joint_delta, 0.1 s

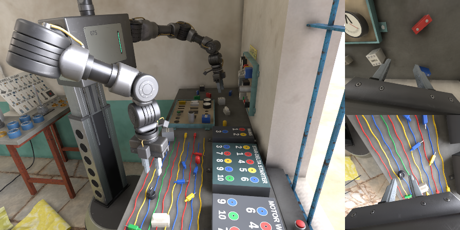R joints 96 33 -124 98 -59 1 -124, 519 -280 106, 0 0 -100, 99 14 0, 32. L joints 75 75 -103 80 -52 -1 100, 457 631 72, 20 1 -98, -8 100 -1, 61. Torso joints 811. Base. Camera 872 -696 555, -48 77 -43, 87 49 -8

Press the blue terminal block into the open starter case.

R501500500500499501500500 L519448455315517604395500 B500500500
